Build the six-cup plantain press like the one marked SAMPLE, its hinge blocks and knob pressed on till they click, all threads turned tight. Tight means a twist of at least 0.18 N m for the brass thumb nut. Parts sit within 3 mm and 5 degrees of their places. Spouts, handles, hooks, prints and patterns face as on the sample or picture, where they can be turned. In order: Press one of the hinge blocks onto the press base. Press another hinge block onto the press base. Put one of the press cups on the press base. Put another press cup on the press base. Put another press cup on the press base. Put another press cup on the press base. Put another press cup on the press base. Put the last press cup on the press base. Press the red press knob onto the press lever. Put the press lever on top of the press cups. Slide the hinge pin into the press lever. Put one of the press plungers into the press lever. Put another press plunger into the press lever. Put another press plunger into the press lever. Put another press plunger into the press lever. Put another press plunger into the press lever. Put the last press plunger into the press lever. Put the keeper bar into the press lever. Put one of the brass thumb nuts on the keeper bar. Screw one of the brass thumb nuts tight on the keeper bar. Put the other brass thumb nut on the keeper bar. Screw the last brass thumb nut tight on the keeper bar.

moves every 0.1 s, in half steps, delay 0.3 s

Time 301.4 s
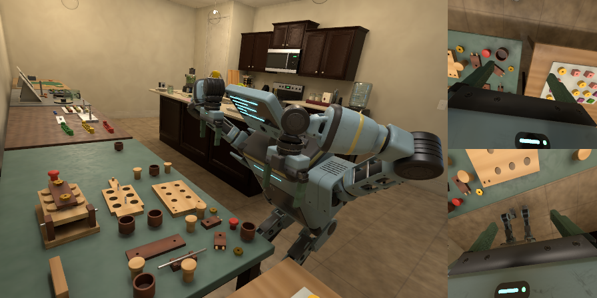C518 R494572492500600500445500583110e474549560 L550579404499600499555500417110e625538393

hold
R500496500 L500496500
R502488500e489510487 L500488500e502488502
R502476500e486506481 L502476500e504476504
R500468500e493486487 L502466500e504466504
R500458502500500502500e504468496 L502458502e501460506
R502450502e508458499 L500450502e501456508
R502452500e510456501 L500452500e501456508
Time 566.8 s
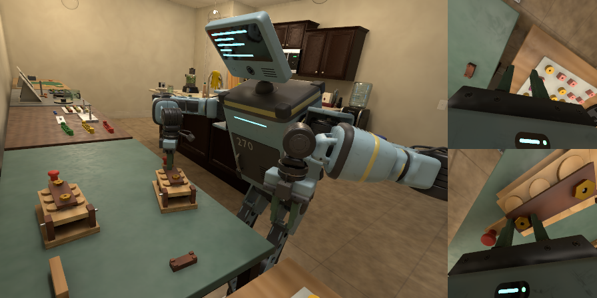C518 R455604487500600500519500402036e427548560 L548587381499600500584501445034e624542372

R500502500500390500500e500496500
R500502500500390500500
R500500498500390500500
R500500500500390500500e500496500
R500500500500390500500
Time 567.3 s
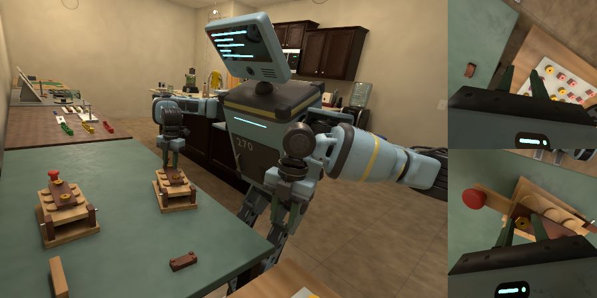C518 R455604487500600499591499458036e427547560 L548587381499600500584501445034e623542372

R500500500500390500500
R500500500500390500500
R500500500500390500500e500494500
R500500500500390500500
R500500500500390500500
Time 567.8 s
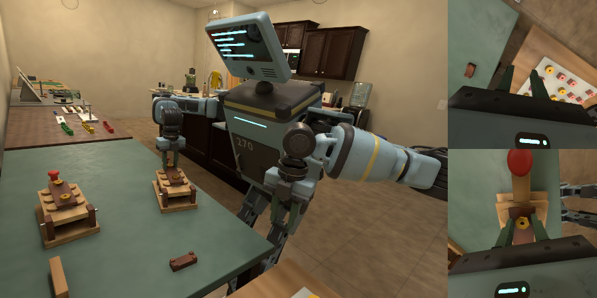C518 R455604487500600500575500566036e427547560 L548587381499600500584501445034e624542372

R500500500500390500500
R500500500500390500500e500494500
R500500500500390500500
R500500500500390500500
R500500500500398500500
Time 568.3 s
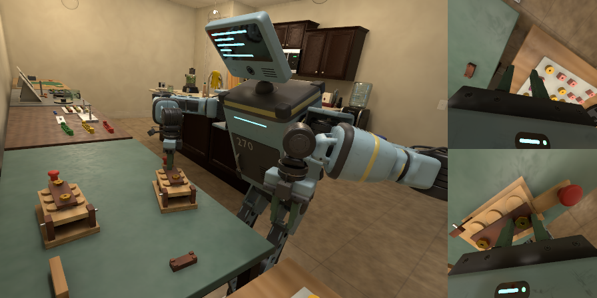C518 R455604487500600499481501598036e427546560 L548587381499600500584501445034e624542372

R498500500500420500500e500494500
R500500502500446500500
R500498500500474500500
R500500500
hold
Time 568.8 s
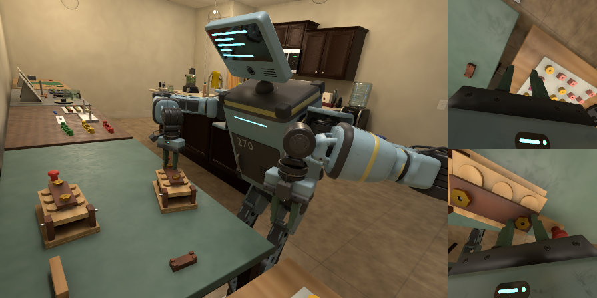C518 R455604487500600499409500542036e427546560 L548587381499600500584501445034e624542372

R500500500500502500464
hold
hold
hold
hold
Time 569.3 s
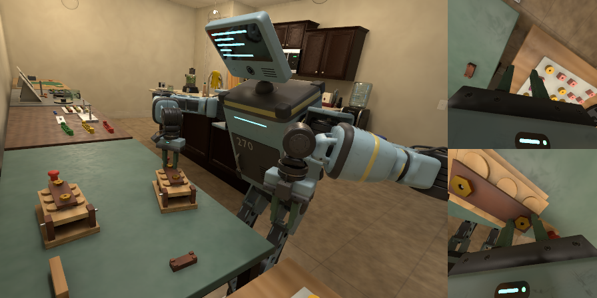C518 R455604487500600499405500531036e427545560 L548587381499600500584501445034e624542372

hold
hold
hold
R500500500500516500500
R500500500500556500500
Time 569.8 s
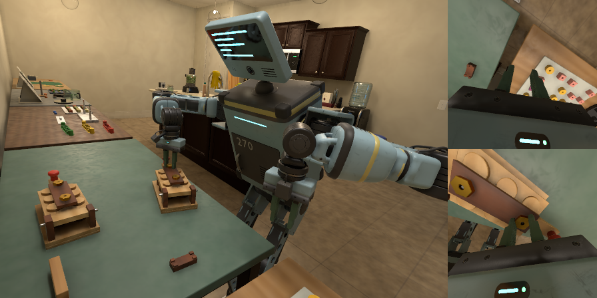C518 R455604487500600499405500531025e427545560 L548587381499600500584501445034e624542372

R500500500500590500500
R500500500500602500500e500498498
R500500500500604500500
R500500500500604500500
R500500500500604500500
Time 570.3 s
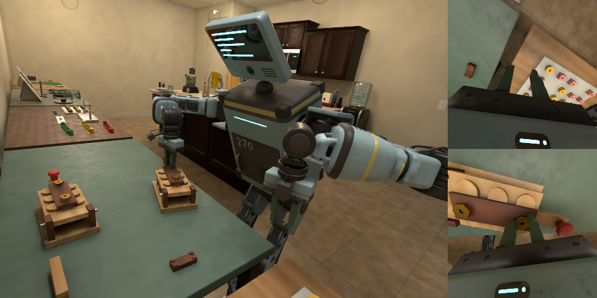C518 R455604487500600499430501572025e427546560 L548587381499600500584501445034e624542372

R500500500500604500500e500498498
R500500500500604500500
R500500500500604500500
R500500500500604500500
R500500500500604500500e500498498
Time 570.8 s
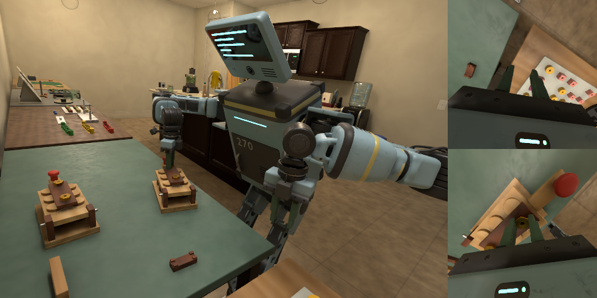C518 R455604487500600499522501598025e427546560 L548587381499600500584501445034e624542372

R500500500500594500500
R500500500500566500500
R500500500500544500500
R500500500500536500500
R500500500500534500500
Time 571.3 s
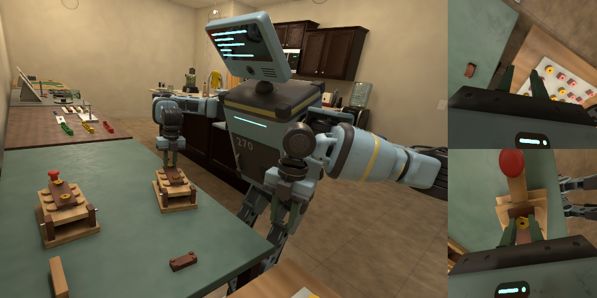C518 R455604487500600499591500542025e427546560 L548587381499600500584501445034e624542372

R500500500500534500500
R500500500500544500500e500494498
R500500500500572500500
R500500500500594500500
R500500500500602500500
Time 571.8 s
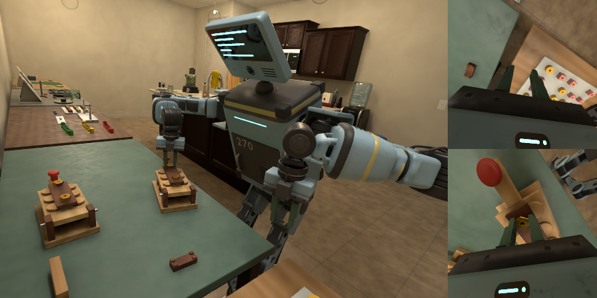C518 R455604487500600500600500508025e427547560 L548587381499600500584501445034e624542372

R500500500500596500500e500498500
R500500500500574500500
R500500500500478500500
hold
hold
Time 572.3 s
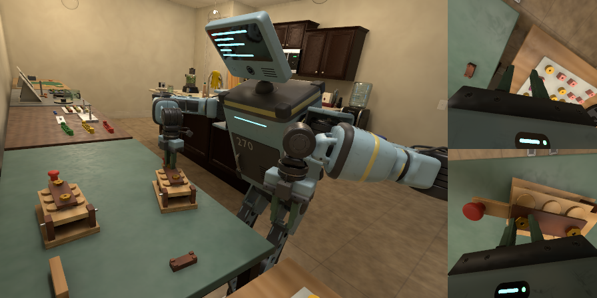C518 R455604487500600500572500431025e427547560 L548587381499600500584501445034e624542372

hold
hold
R500500500500516500500
R500500500500534500500
R500500500500540500500
R500500500500538500500
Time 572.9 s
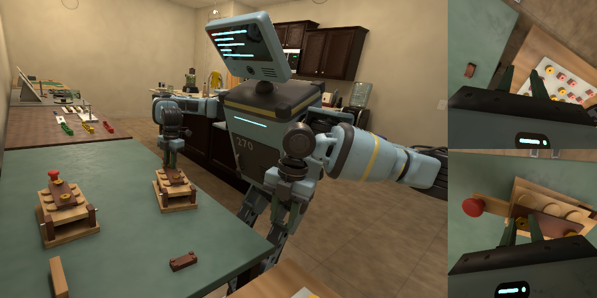C518 R455604487500600500582500443025e427547560 L548587381499600500584501445034e624542372

R500500500500524500500
R500500500500510500500
hold
hold
R500500500500516500500
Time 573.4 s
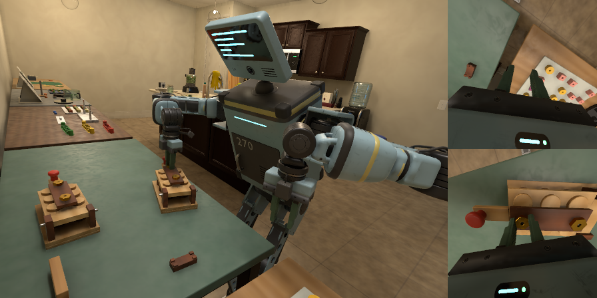C518 R455604487500600500563500422025e427548560 L548587381499600500584501445034e624542372

R500500500500530500500
R500500500500522500500
hold
R500500500500504500500
hold
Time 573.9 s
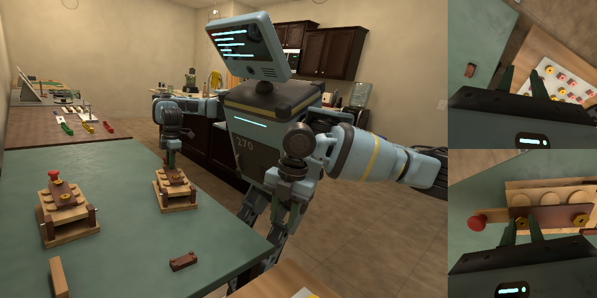C518 R455604487500600500553500415025e427548560 L548587381499600500584501445034e624542372

hold
R500500500500502500510
R500500500500502500509
hold
hold
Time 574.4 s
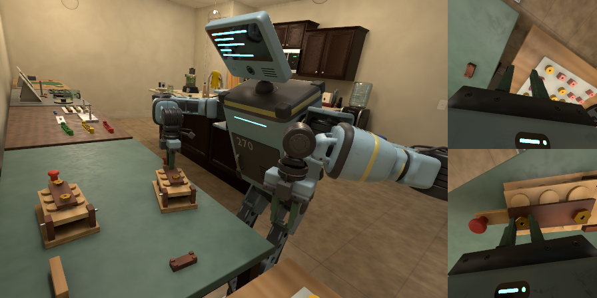C518 R455604487500600500550500414025e427548560 L548587381499600500584501445034e624542372

hold
hold
R500480500 L500500500500500500540
R500458502500500500540 L500500500500500500540
R497446508500500500540 L500500500500500500539
R495442516500500500539
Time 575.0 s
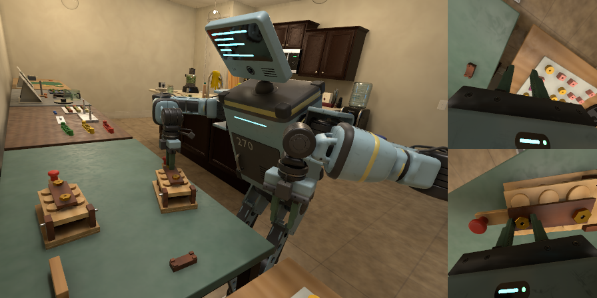C518 R455604487500600500549500413034e427548560 L548587381499600500584501445035e624542372

R489440535e511468539
R485438555
R484442563
R483448559
R486460545
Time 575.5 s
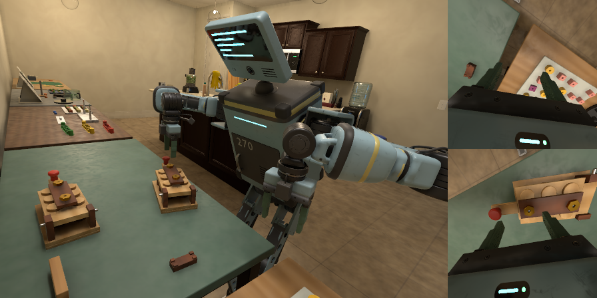C518 R453588493500600499549500413080e428542565 L548587381499600500584501445080e624542372

R491474529
R495488514500500500500
R498496504
hold
hold
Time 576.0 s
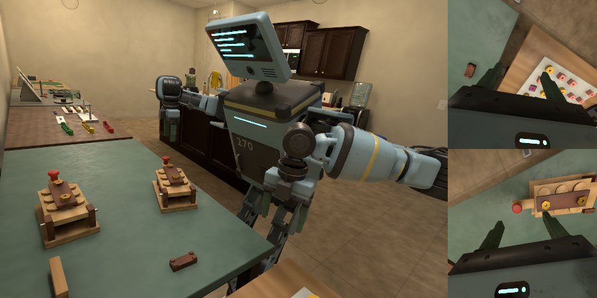C518 R449577506500600499549500413080e434538580 L548587381499600500584501445080e624542372

hold
hold
hold
hold
hold
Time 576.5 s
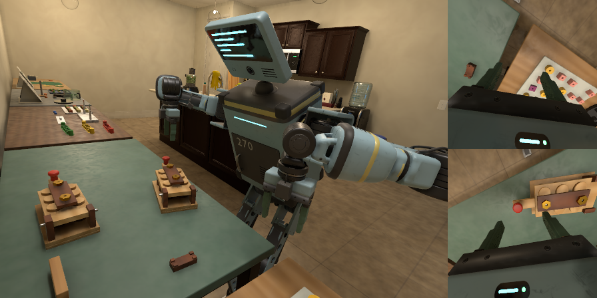C518 R449576506500600499550500413080e434538580 L548587381499600500584501445080e623542372

hold
hold
hold
hold
hold
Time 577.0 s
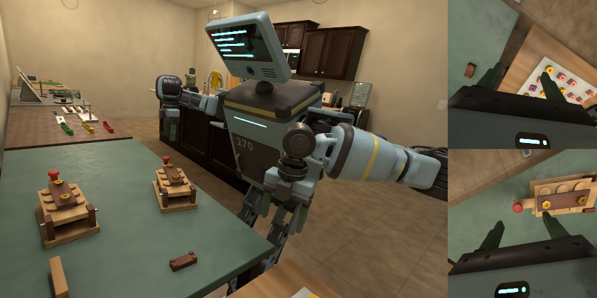C518 R449576506500600499549500413080e434538580 L548587381499600500584501445080e623542372

done
